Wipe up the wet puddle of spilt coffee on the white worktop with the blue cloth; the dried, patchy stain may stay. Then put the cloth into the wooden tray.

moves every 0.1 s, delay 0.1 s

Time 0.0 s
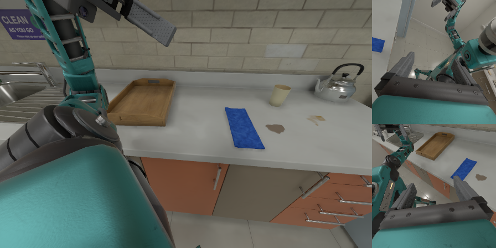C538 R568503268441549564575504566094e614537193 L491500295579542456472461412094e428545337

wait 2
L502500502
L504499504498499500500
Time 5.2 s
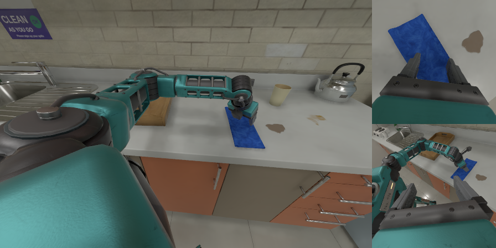C538 R568503268441549564575504566094e614536194 L564586368541582540570500428066e468540348

L500505500
L500505500
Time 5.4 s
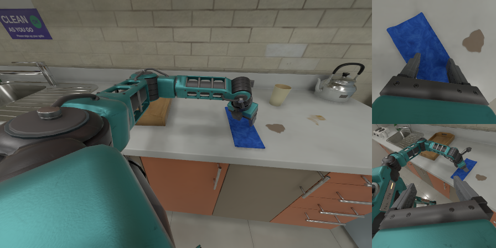C538 R568503268441549564575504566094e614536194 L564587368541582540570500428066e468541348

L500505500
L500505500
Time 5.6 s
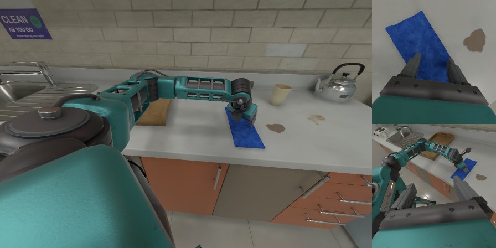C538 R568503268441549564575504566094e614536194 L564588367541582540570500428066e468541348

L500505500
L500505500
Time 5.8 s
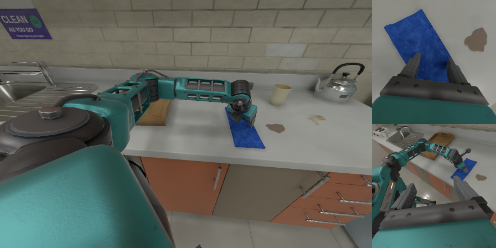C538 R568503268441549564575504566094e614536194 L564589368541582540570500428066e468542348

L499506500
L499508500
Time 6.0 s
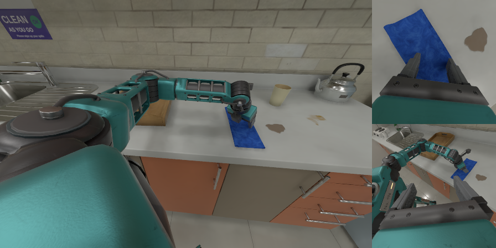C538 R568503268441549564575504566094e614536194 L564589368542581541570500428066e468542349

L500501500
hold
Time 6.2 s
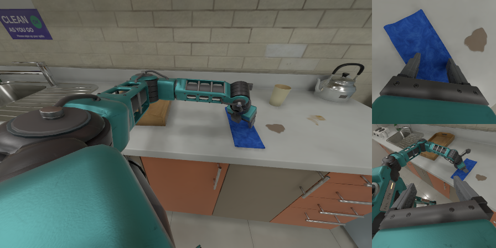C538 R568503268441549564575504566094e614536194 L564589367541582541570500428066e468542348

hold
hold
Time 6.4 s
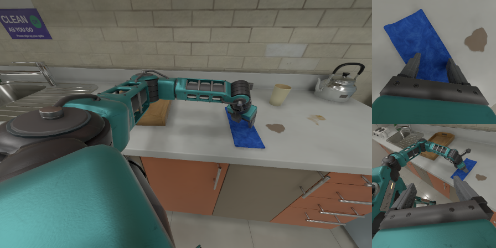C538 R568503268441549564575504566094e614536194 L564589368541582540570500428066e468542348

hold
hold
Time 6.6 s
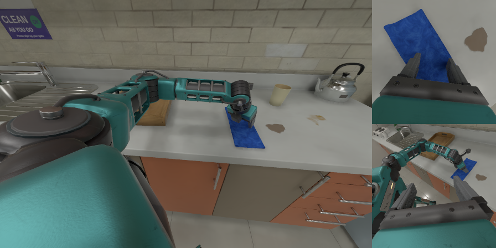C538 R568503268441549564575504566094e614536194 L564589368541582540570500428066e468542348

hold
L499502500
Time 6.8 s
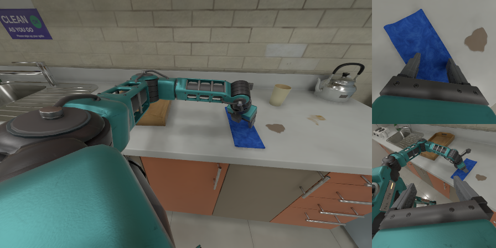C538 R568503268441549564575504566094e614536194 L564589368541582540570500428066e468542348

hold
hold
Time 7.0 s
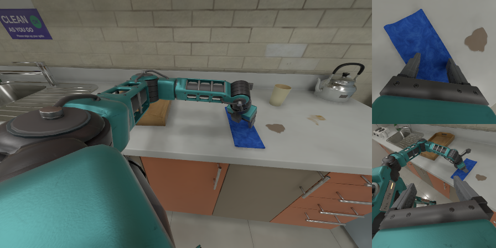C538 R568503268441549564575504566094e614536194 L564589368541582541570500428066e468542348

L500502500500500500490
L500503500500500500490
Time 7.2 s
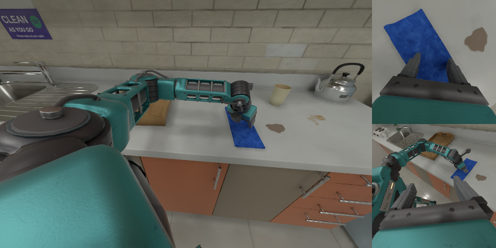C538 R568503268441549564575504566094e614536194 L564589368542581541570500428065e468542348

L499504500500500501490
L499504501500500501490
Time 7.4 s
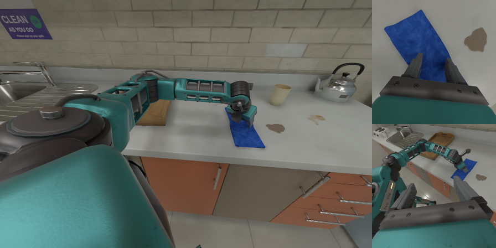C538 R568503268441549564575504566094e614536194 L564589368542581541570500428056e468542348

L499504501499500501490
L499504500499500501490
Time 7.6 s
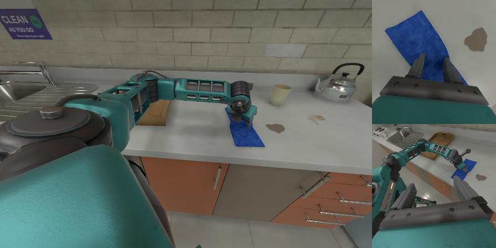C538 R568503268441549564575504566094e614536194 L564589368542581540570500428046e468542348

L499504500500500501490
L500504500500500500490
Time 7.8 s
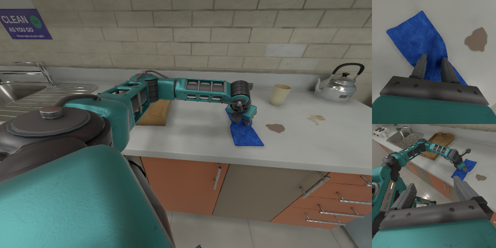C538 R568503268441549564575504566094e614536194 L564589368541581541570500428036e468542348

L500504500500500500490
L499503501500500501490
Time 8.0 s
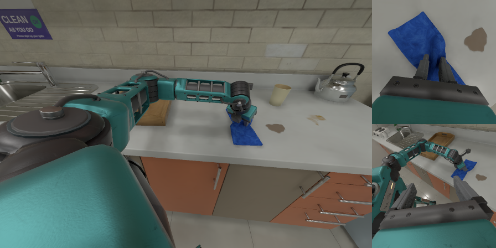C538 R568503268441549564575504566094e614536194 L564589368542581541570500428026e468542348

L499503500499500501490
L500504500499500501491
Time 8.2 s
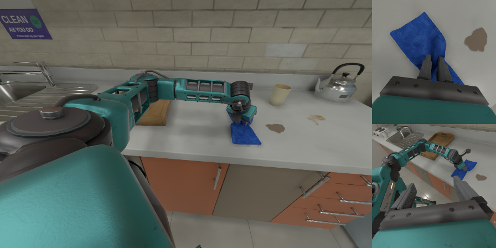C538 R568503268441549564575504566094e614536194 L564589368542581540570500428016e468542348

L500504500500500501492
L499503500
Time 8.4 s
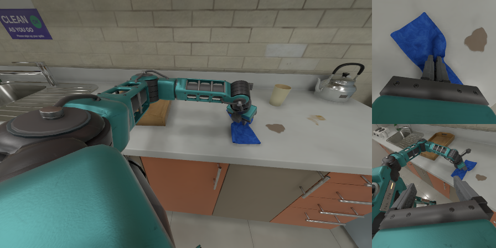C538 R568503268441549564575504566094e614536194 L564589368541581541570500428008e468542348

L499503500499500500495
hold
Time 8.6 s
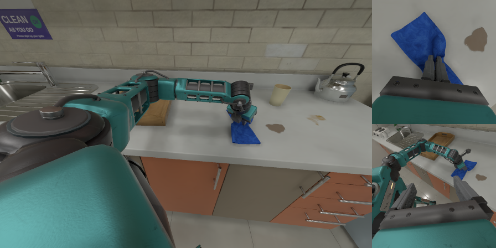C538 R568503268441549564575504566094e614536194 L564589368542582540570500428004e468542348

hold
L500504500500500501500
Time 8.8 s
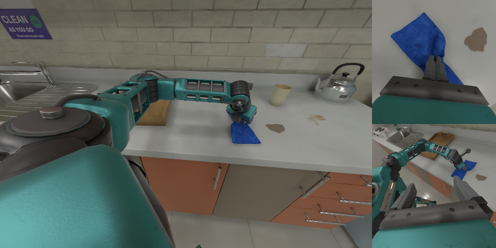C538 R568503268441549564575504566094e614536194 L564589368542582540570500428004e467542348

hold
hold
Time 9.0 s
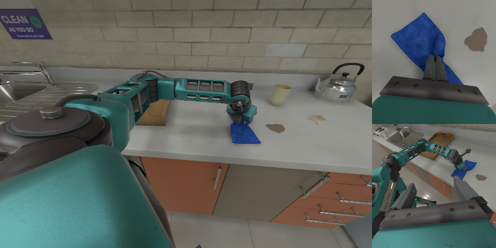C538 R568503268441549564575504566094e614536194 L564589368541582541570500428004e468542348

hold
hold
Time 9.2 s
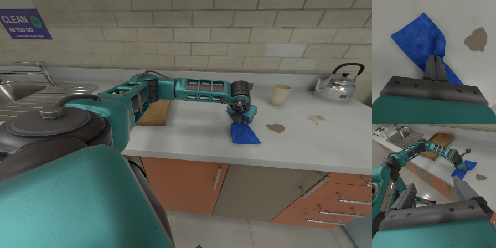C538 R568503268441549564575504566094e614536194 L564589368541582541570500428004e468542348

L503504502
L510504504
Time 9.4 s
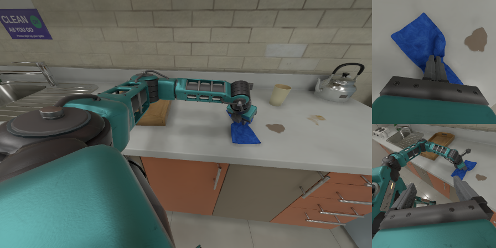C538 R568503268441549564575504566094e614536194 L565589368541582540570500428004e468542348

L519504506
L527504508500501500500
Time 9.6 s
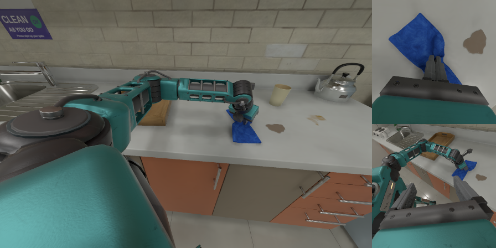C538 R568503268441549564575504566094e614536194 L569589369541582540570500428004e472542348

L531504509
L532504509500501500500
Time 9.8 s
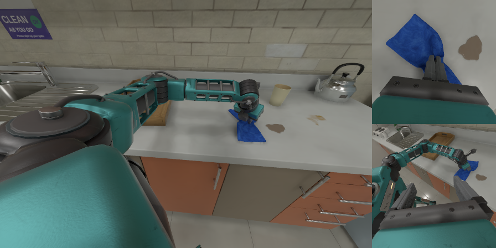C538 R568503268441549564575504566094e614536194 L575589371542582540569500428004e479543347

L533504507500502500500
L533504504
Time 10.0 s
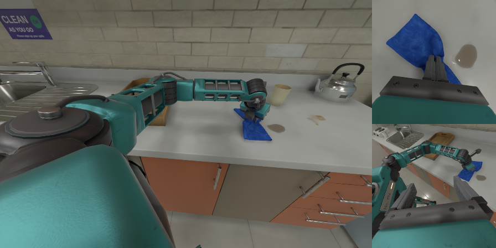C538 R568503268441549564575504566094e614536194 L582589373542581540568500427004e486543346

L533504502500502500500
L533504500
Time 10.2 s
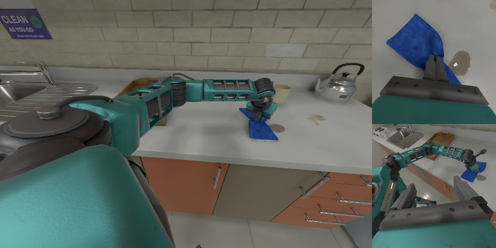C538 R568503268441549564575504566094e614536194 L589589373543581539567500426004e493543344

L533504498500502500500
L534504496499502501500
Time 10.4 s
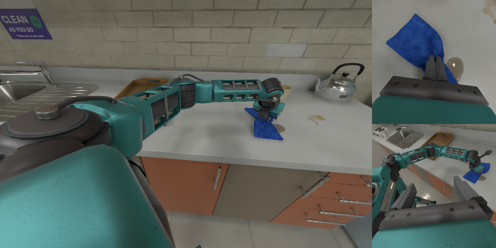C538 R568503268441549564575504566094e614536194 L598589373543582538566500425004e500543340

L534504496499502500500
L534504496500502500500
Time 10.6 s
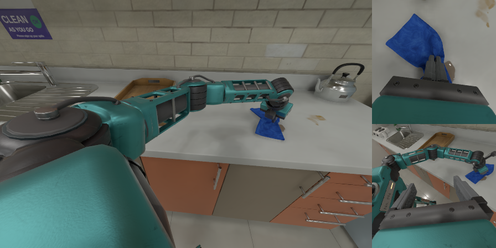C538 R568503268441549564575504566094e614536194 L604589372544582537565500424004e508543336

L533504495500502500500
L533504493500503500500
